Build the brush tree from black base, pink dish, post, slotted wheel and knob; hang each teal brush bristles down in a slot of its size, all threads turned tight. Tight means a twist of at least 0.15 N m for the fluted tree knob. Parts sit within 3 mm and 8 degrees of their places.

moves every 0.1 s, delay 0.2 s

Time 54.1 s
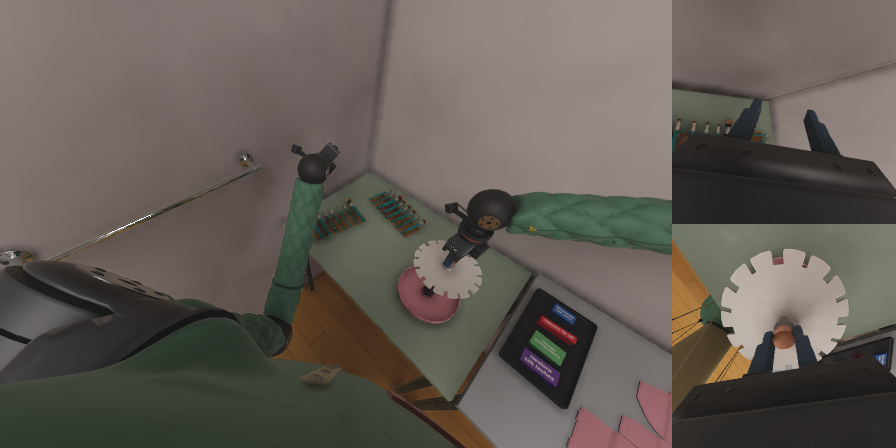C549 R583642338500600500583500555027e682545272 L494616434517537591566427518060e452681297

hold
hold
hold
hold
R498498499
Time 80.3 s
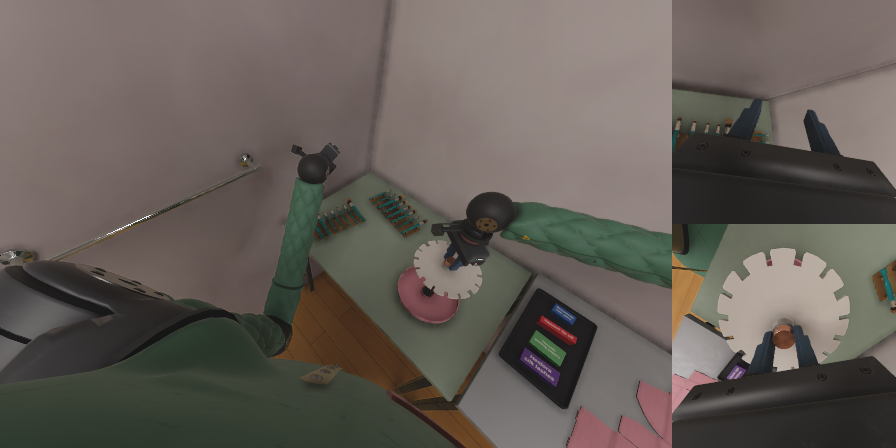C549 R583644338500600501491499600027e683572264 L494616434517537591566427518060e452681297

R499499499
hold
hold
hold
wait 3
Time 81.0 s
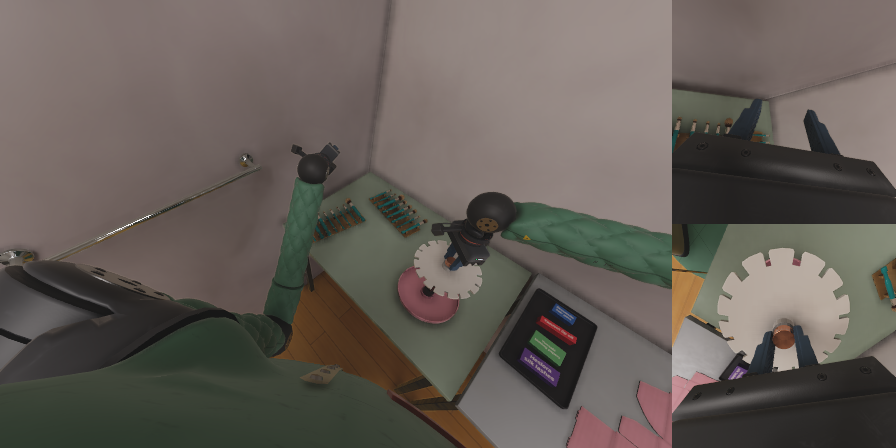C549 R583644338500600501492499600027e683572264 L494616434517537591566427518060e452681297

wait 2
R498499499500485500508
R498500500500469500500
R498500500500457499500e499493506
R498500500500450499500
R499498500500447500500e499490505
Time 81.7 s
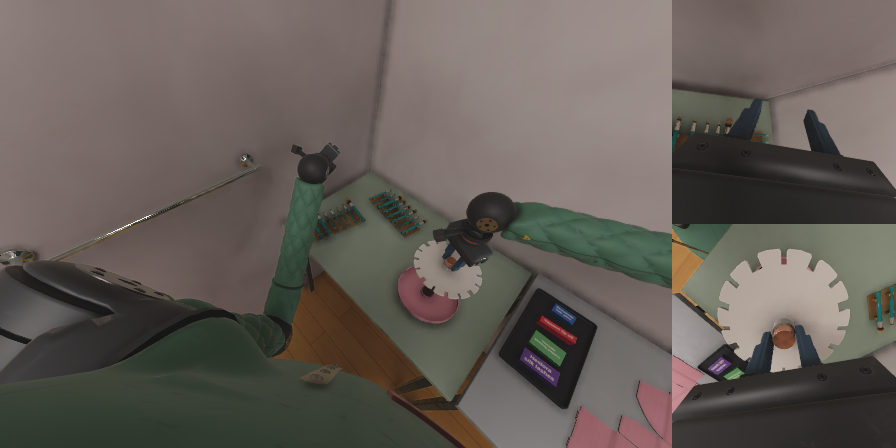C549 R583644338500600501446499584035e683570265 L494616434517537591566427518060e452681297

R499499499500445500500
R499498499500445499500
R499498499500445499500e499490506
R499499499500445500500
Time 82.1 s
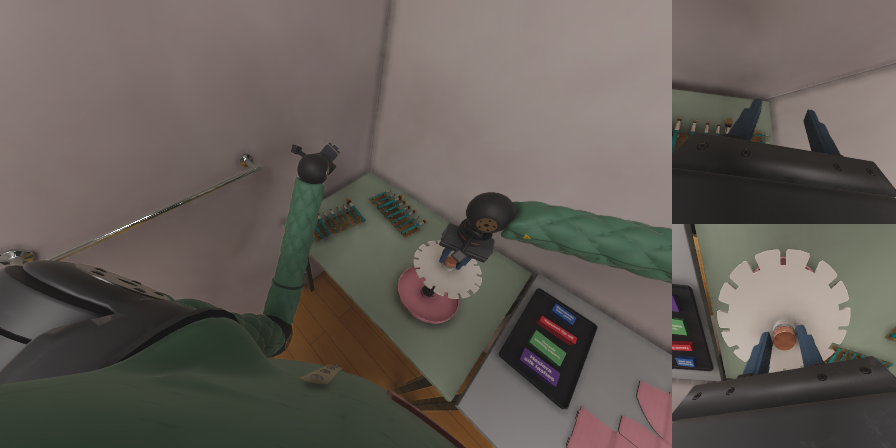C549 R583644338500600500404500529035e683567266 L494616434517537591566427518060e452681297

R499499500500445500500e500490504
R499499499500446500500
R499498500501445500500
R498498499500445499500e499490506
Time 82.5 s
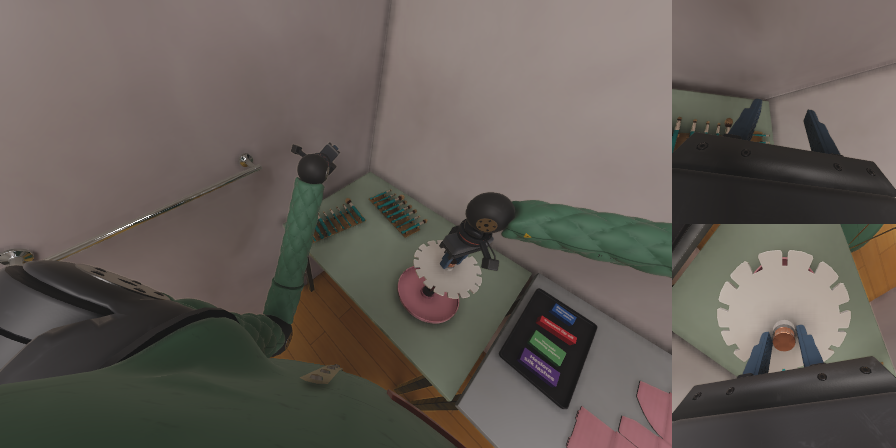C549 R583644338499600500413500451035e683562267 L494616434517537591566427518060e452681297

R498498499500445499500
R498498500500446500500
R499499499500445500500e499491504
R499499499500444500500
